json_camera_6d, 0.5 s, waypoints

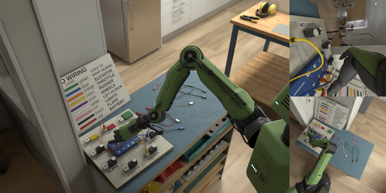R -119 183 1264, -55 21 81, -68 45 -58, 71, tips 15 -11 123, 15 105 124, 7 44 74, -10 40 66. Base. Camera 1941, -4 -75 -66
{"arm": {"position": [-0.119, 0.183, 1.264], "rotation": [0.483, 0.869, 0.105, -0.682, 0.448, -0.578], "gripper": 0.071, "thumb": [0.015, -0.011, 0.123], "index": [0.015, 0.105, 0.124], "middle": [0.007, 0.044, 0.074], "ring": [-0.010, 0.040, 0.066]}, "base": [0.000, 0.000, 0.000]}

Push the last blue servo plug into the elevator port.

{"arm": {"position": [-0.119, 0.175, 1.256], "rotation": [0.468, 0.877, 0.111, -0.677, 0.436, -0.593], "gripper": 0.047, "thumb": [0.015, 0.007, 0.118], "index": [0.015, 0.091, 0.123], "middle": [0.006, 0.044, 0.074], "ring": [-0.010, 0.040, 0.066]}, "base": [0.000, 0.000, 0.000]}
